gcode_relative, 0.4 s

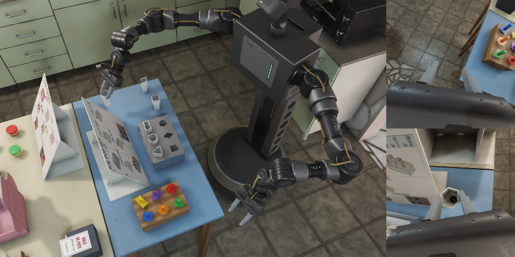R 712 -435 177, 59 4 -80, 6 -100 0, 40. L 621 436 186, 59 -1 -81, -3 -100 0, 57. Camera 1089 716 1501, -37 -44 -82, -79 62 2

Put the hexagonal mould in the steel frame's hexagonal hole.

T1 G91 G1 X-79.3 Y45.8 Z0.5 A0.0 B-0.2 C3.2 S29.4
